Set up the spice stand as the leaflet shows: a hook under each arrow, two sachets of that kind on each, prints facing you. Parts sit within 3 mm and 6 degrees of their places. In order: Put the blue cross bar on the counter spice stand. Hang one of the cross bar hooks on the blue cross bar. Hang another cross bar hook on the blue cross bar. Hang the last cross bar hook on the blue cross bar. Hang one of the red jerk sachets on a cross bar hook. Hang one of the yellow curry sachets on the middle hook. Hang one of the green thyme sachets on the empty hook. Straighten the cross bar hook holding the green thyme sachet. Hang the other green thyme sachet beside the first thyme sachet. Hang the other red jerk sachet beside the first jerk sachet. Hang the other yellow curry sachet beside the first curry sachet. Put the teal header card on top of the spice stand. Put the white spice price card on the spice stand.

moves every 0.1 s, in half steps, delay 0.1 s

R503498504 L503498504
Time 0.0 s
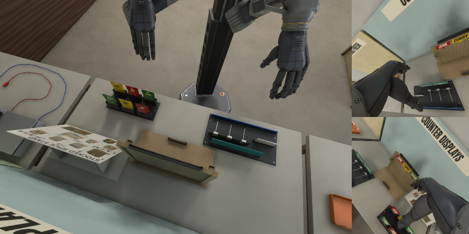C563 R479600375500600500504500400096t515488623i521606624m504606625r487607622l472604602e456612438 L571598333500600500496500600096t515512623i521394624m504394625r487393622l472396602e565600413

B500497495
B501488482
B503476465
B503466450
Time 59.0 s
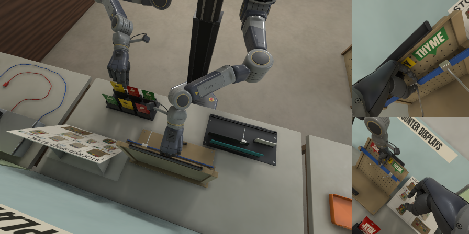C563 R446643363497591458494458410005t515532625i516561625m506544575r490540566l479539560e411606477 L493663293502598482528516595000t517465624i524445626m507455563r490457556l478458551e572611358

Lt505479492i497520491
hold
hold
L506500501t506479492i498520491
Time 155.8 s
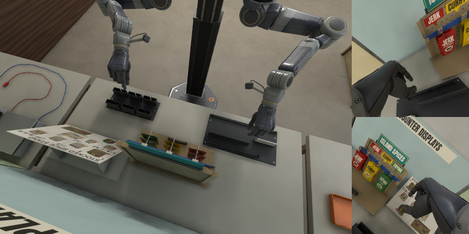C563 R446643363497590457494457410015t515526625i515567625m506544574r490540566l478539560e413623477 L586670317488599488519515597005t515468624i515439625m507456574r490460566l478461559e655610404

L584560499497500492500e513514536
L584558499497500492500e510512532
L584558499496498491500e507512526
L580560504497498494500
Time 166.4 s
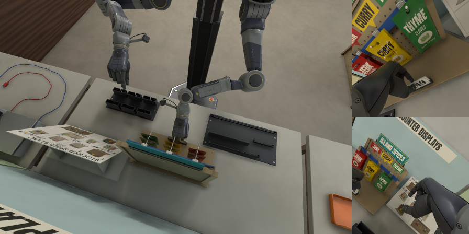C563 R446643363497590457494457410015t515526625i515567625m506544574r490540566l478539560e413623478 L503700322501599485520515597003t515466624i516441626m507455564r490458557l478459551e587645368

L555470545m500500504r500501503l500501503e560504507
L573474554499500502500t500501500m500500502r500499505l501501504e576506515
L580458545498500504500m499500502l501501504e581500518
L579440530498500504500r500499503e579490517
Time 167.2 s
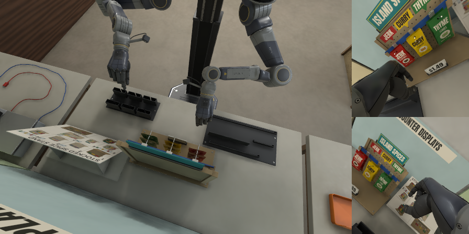C563 R446643363497590457494457410015t515526625i515567625m506544574r490540566l478539560e413623478 L530680337497598482520519596005t515468624i516438626m506457571r490459565l479461559e616642375

L556446514m500500502
L537464511499500502500
L518482505m500499501
hold
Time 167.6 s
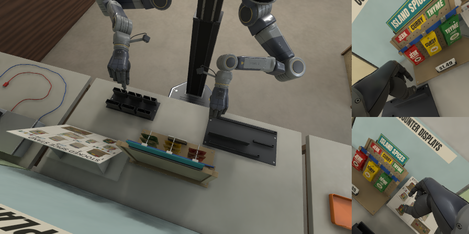C563 R446643363497590457494457410015t515526625i515567625m506544574r490540566l478539560e413623477 L542668340495598479519521596005t515468624i516438626m506457574r490460566l478461559e628638380

hold
hold
hold
hold
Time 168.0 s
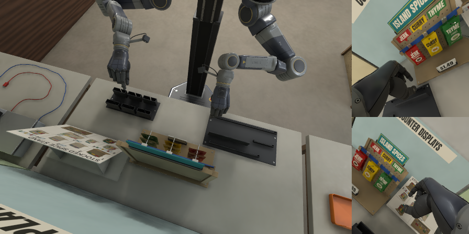C563 R446643363497590457494457410015t515526625i515567625m506544574r490540566l478539560e413623477 L542668339495598480520521596006t515468624i515438626m506456574r490460566l478461559e628638380

hold
hold
hold
hold
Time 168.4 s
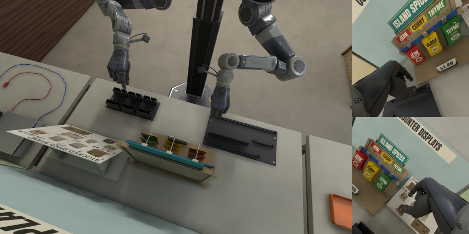C563 R446643363497590457494457410015t515526625i515567625m506544574r490540566l478539560e413623477 L542668339495598480519521596006t515468624i515438626m506456574r490460566l478461559e628638380

hold
hold
hold
hold
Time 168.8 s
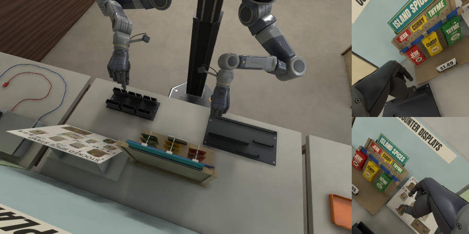C563 R446643363497590457494457410015t515526625i515567625m506544574r490540566l478539560e413623477 L542668339495598480519521596006t515468624i515438626m506456574r490460566l478461559e628638380

done
